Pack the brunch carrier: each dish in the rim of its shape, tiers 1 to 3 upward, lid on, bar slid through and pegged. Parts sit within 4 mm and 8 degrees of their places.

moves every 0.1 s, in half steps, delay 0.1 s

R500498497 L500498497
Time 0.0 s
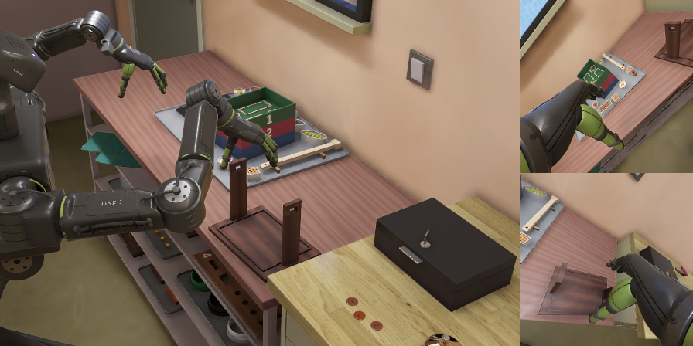C532 R491719605499600500596501527096t515488623i521606624m504606625r487607622l472604602e458695526 L417710684499600500404499473096t515512623i521394624m504394625r487393622l472396602e330692706

R500492497 L500492497
R497478498e499482502 L497478498e500482500
R497466498e500466500 L497464498e502472501
R498462499e500462500 L500462497e503468502
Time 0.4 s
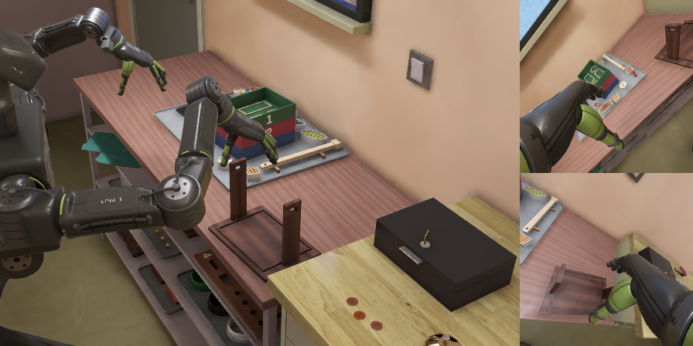C532 R491715605499600500596501527096t515488623i521606624m504606625r487607622l472604602e458694526 L417707684499600500404499472096t515512623i521394624m504394625r487393622l472396602e329690706

R500474497e500474500 L500474497e502478501
R500488497 L500486497e502492501
hold
hold
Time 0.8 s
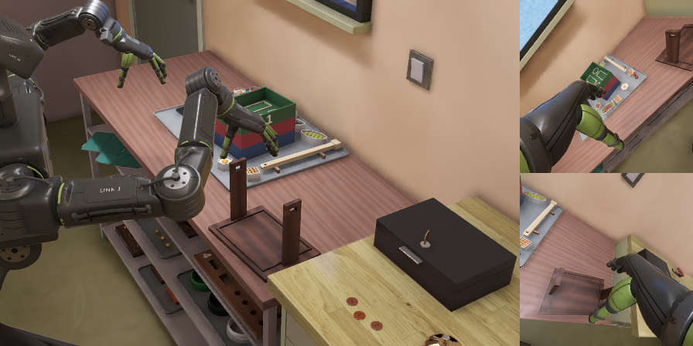C532 R491711605499600500596501527096t515488623i521606624m504606625r487607622l472604602e458688526 L417702684499600500404499473096t515512623i521394624m504394625r487393622l472396602e330685706

hold
hold
Li501500500r500511501l500502501
Li502500500m501500500r500542494l502524507
Lm502500500r502564467l506554496
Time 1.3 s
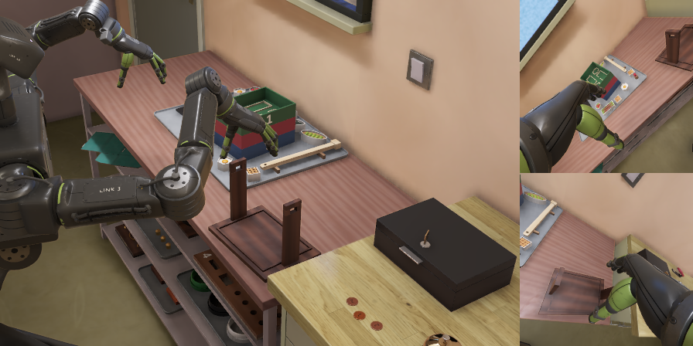C532 R491711605499600500596501527096t515488623i521606624m504606625r487607622l472604602e458688526 L417702684499600500404499473096t515512623i522395624m504394625r487399622l472397603e330685706

Li502500500r503553448l507562468
Lr502525453l504539454
Ll501512464
Lr500500492l501500485
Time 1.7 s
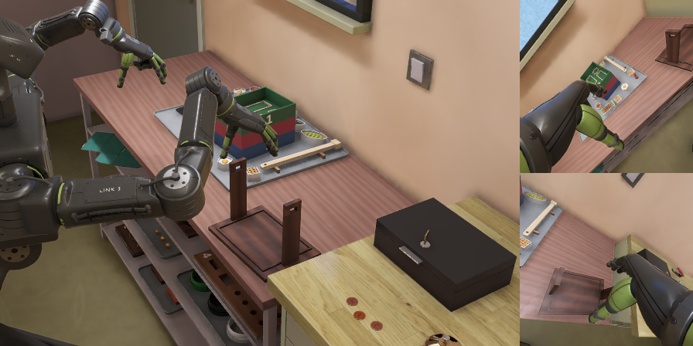C532 R491711605499600500596501527096t515488623i521606624m504606625r487607622l472604602e458688526 L417702684499600500404499473096t515512623i524395624m506394625r490460571l478462570e330685706

Lr500500497l501500497
L498498499l501500498
L498498506500502503500
L496500519501504508500l500500498
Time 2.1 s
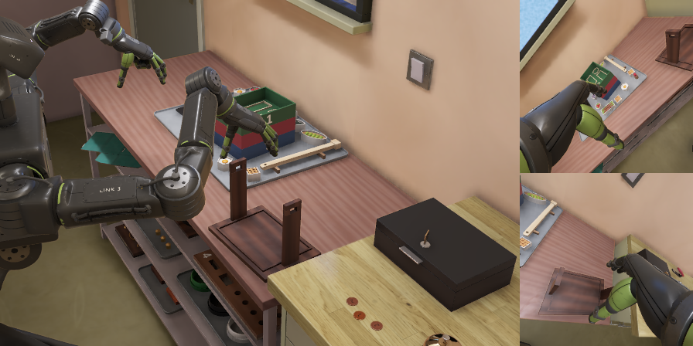C532 R491711605499600500596501527096t515488623i521606624m504606625r487607622l472604602e458688526 L417702685499600500404499473096t515512623i524395624m506394625r490460567l479461562e330685706

L492500534503506512500l500500498
L487500548504510518500
L484502560504514522500e495480496
L479502569504516522500e492476494
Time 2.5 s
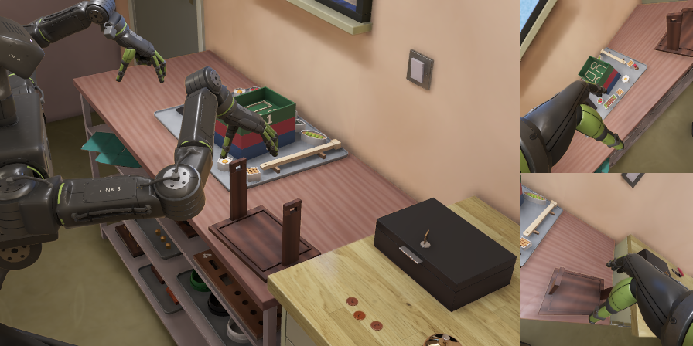C532 R491711605499600500596501527096t515488623i521606624m504606625r487607622l472604602e458688526 L415703694487599502403488479096t515512623i524395624m506394625r490460566l478461560e330683706

L472498576501518523500
L464498583498520523500
L459496584497524520500e499476494
L454494583497526518500e496470492
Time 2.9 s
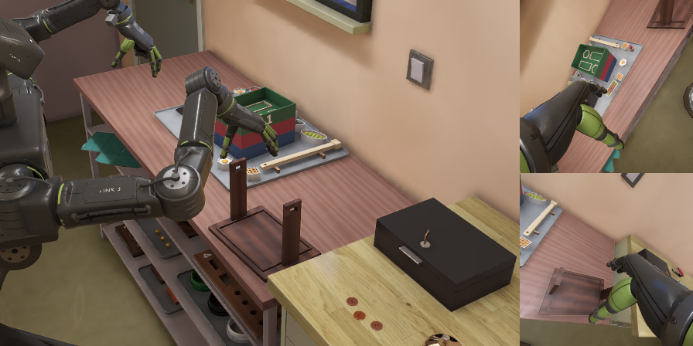C532 R491711605499600500596501527096t515488623i521606624m504606625r487607622l472604602e458688526 L407704712471596504405471493096t515512623i524395624m506394625r490460566l478461560e329679705

L448490581497526515500e499470492
L447488576497524510500e500474493
L446486567497524508500e500476493
L448486558496522505500e500478493
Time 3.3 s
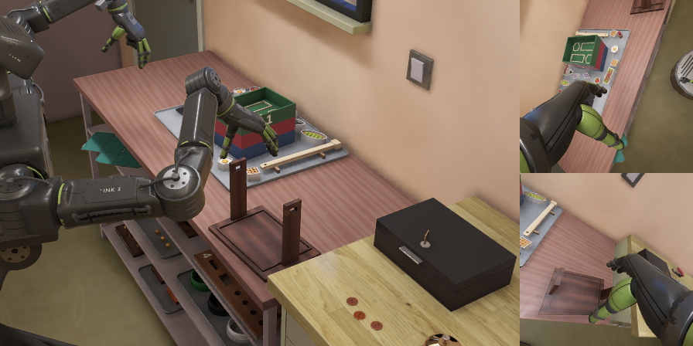C532 R491711605499600500596501527096t515488623i521606624m504606625r487607622l472604602e458688526 L396702731463592507408462512096t515512623i524395624m506394625r490460566l478461560e328673703

L454486550497518500500e500480493
L459486539498516499500e501484496
L466486530501512498500e500490497
L476490520501508498500e501492498
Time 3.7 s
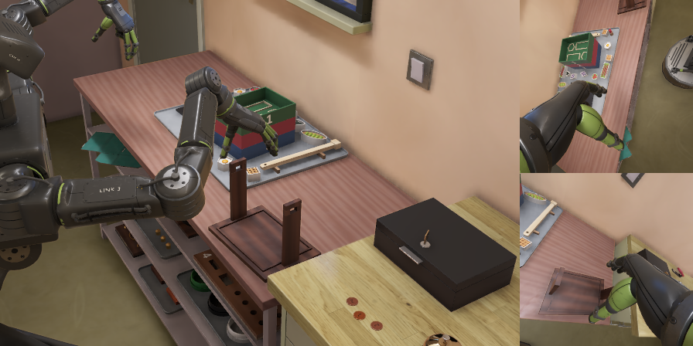C532 R491711605499600500596501527096t515488623i521606624m504606625r487607622l472604602e458688526 L386699742463593509411462525096t515512623i524395624m506394625r490460566l478461560e328669702

L487494508e503494500
L494496501500502500500
hold
hold
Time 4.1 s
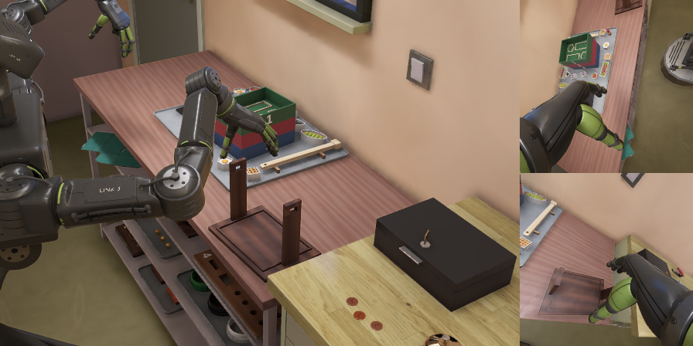C532 R491711605499600500596501527096t515488623i521606624m504606625r487607622l472604602e458688525 L384698744464593510411463527096t515512623i524395624m506394625r490460566l478461560e328668701

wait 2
L496496495
L498494493
hold
L498496496
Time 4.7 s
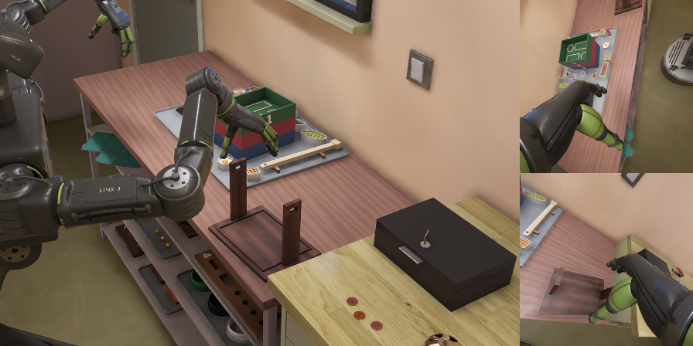C532 R491711605499600500596501527096t515488623i521606624m504606625r487607622l472604602e458688525 L383698744464593510411463527096t515512623i524395624m506394625r490460566l478461560e328668701

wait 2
L498508496t500489501i500515501m500512500
L498520496
L500536497t500487501i500513500m500512500
L498548499t500488500i500510500m500512500
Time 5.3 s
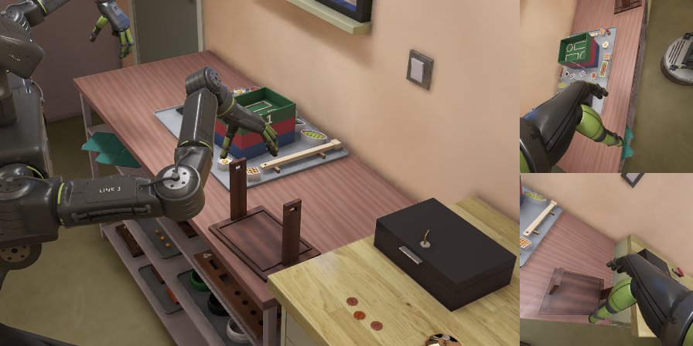C532 R491711605499600500596501527096t515488623i521606624m504606625r487607622l472604602e458688526 L383700743464593510411463527084t515504624i524407626m506403625r490460566l478461560e327670702

L500534497t500487500i500512500m500512500
Lt500488500i500512500m500512500
L498496496502500501500t500489500i500511500m500512500
Lt500489500i500512500m500512500
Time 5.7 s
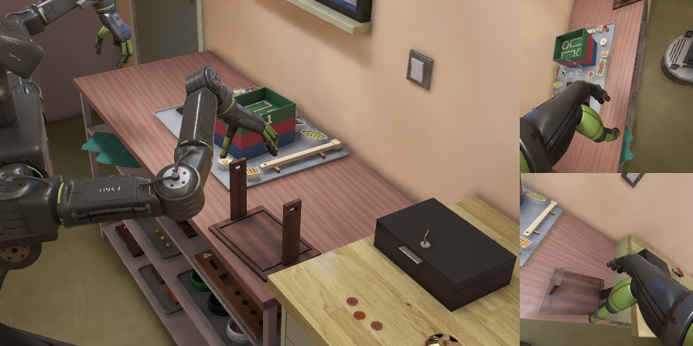C532 R491711605499600500596501527096t515488623i521606624m504606625r487607622l472604602e458688526 L383708744464593510411463527056t515490624i524420626m506417625r490460566l478461560e326675703

Lt500490500i500512500m500512500
Lt500491500i500508500m500512500
Lt500490500i500506500m500505500
Lt500491500m500505500
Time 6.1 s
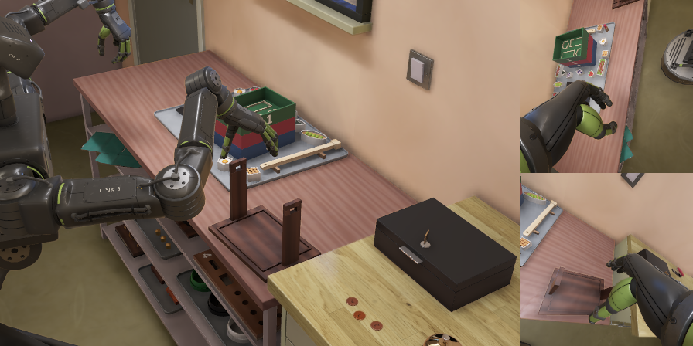C532 R491711605499600500596501527096t515488623i521606624m504606625r487607622l472604602e458688525 L383708743464592511412462527030t515478624i524434626m506431626r490460566l478461560e326675703

L498498496t500496500m500503500
L495500496i500502499m500502499
L493502500t500494498i499504499m500504499r500499498l501500498
L490504500500498500500t500499500i500501500m500501500r500499500l500500499
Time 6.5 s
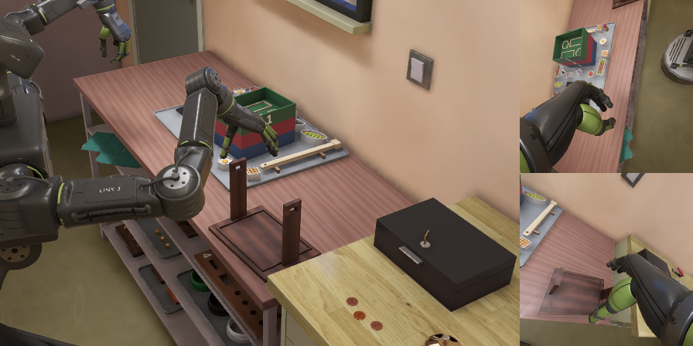C532 R491711605499600500596501527096t515488623i521606624m504606625r487607622l472604602e458688526 L383708744464593511412462527019t515471625i524437625m506436625r490460566l478461560e326675703

L487508501500496500500i500499500
L484512501500496500500t500502501r500500501
L484514501498496499500i500499500
L484516501e490518500
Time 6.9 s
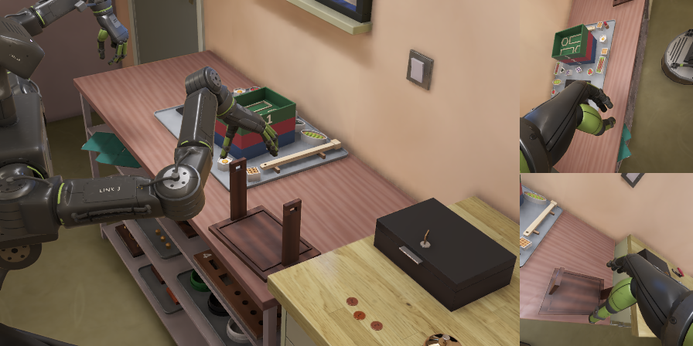C532 R491711605499600500596501527096t515488623i521606624m504606625r487607622l472604602e458688526 L381710744463593510411462525017t515470624i524438625m506438625r490459566l478461559e324677703

L486518499500498500500e490524500
L488522499500498500500e493524502
L493524500e495526504
L497524498e498524503
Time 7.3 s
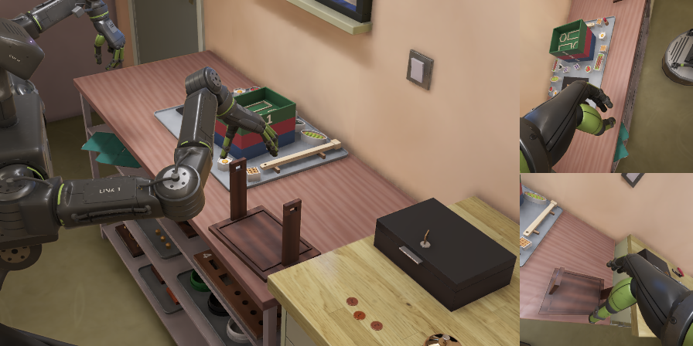C532 R491711605499600500596501527096t515488623i521606624m504606625r487607622l472604602e458688526 L378715745464593508410463524017t515470625i524437625m506437625r490459566l478461559e321681703

L500522497498500499500e499528504
L502522494e502530507
L508518493500502500500e505520504
L508518493e506518505
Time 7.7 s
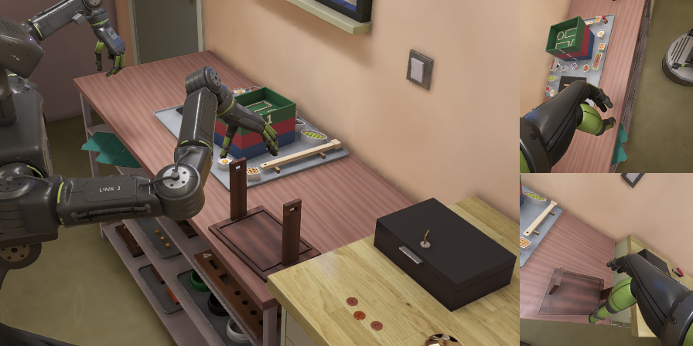C532 R491711605499600500596501527096t515488623i521606624m504606625r487607622l472604602e458687525 L378721745465593507410464524017t515470625i524437625m506437625r490460566l478461559e321687703

L509514494502502501500e508520506
L512510494e508516506
L512508494502504501500e509512504
L512506494e508510503
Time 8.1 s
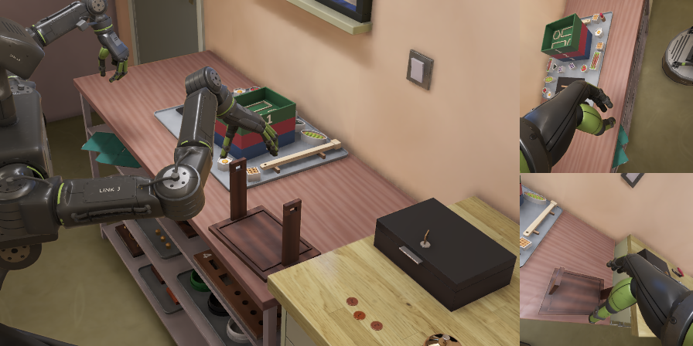C532 R491711605499600500596501527096t515488623i521606624m504606625r487607622l472604602e458688525 L380725744464593508411463525017t515470625i524437625m506437625r490460566l478461559e322691704

L509504494503502500500e505506504
L506502495503502500500e503504502
L505500496e505504504
Le505504504
